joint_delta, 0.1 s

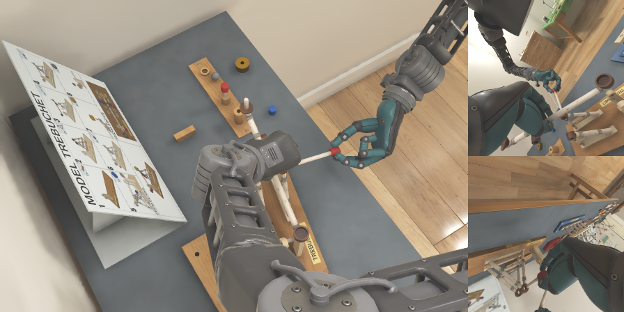R joints 21 58 -79 128 -11 -3 -72, 318 -5 141, 77 63 0, -55 67 -50, 10, tips 16 33 124, 24 60 125, 6 57 125, -10 43 56. L joints 122 41 -147 113 -12 38 44, 422 109 226, 26 -32 -91, 69 72 -6, 6, tips 15 -35 124, 23 -56 126, 6 -56 125, -10 -43 56. Torso joints 473. Base. Camera 288 535 1108, 20 -42 -89, -93 -36 -4

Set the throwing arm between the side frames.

R500500500501500500500490t500510497i499495498m500496498r500500500 L447524521499421523487494t501489496i499507498m499505498r500501500 B500500500
